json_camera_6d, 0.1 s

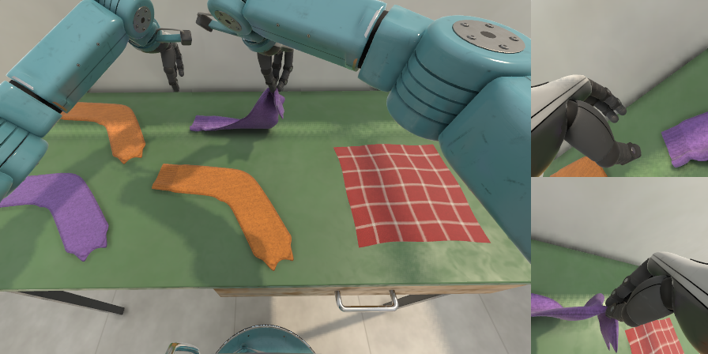R 22 -209 531, 2 57 82, 63 -65 43, 0, tips 14 39 124, 21 48 125, 5 49 125. L -223 -248 593, 0 55 83, 12 83 -55, 46, tips 14 -16 124, 22 -77 126, 4 -76 125. Base. Head 0 54. Camera 1286, 0 -58 -81
{"right": {"position": [0.022, -0.209, 0.531], "rotation": [-0.776, -0.510, 0.371, 0.630, -0.648, 0.428], "gripper": 0.000, "thumb": [0.014, 0.039, 0.124], "index": [0.021, 0.048, 0.125], "middle": [0.005, 0.049, 0.125]}, "left": {"position": [-0.223, -0.248, 0.593], "rotation": [0.992, -0.103, 0.070, 0.124, 0.826, -0.550], "gripper": 0.046, "thumb": [0.014, -0.016, 0.124], "index": [0.022, -0.077, 0.126], "middle": [0.004, -0.076, 0.125]}, "base": [0.000, 0.000, 0.000], "head": [0.000, 0.948]}

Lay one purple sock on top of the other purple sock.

{"right": {"position": [0.022, -0.209, 0.531], "rotation": [-0.776, -0.510, 0.371, 0.631, -0.647, 0.428], "gripper": 0.000, "thumb": [0.018, 0.067, 0.112], "index": [0.019, 0.031, 0.117], "middle": [0.005, 0.040, 0.120]}, "left": {"position": [-0.214, -0.234, 0.604], "rotation": [0.997, -0.060, 0.040, 0.072, 0.830, -0.554], "gripper": 0.050, "thumb": [0.015, -0.015, 0.125], "index": [0.022, -0.079, 0.126], "middle": [0.004, -0.078, 0.126]}, "base": [0.000, 0.000, 0.000], "head": [-0.001, 0.948]}
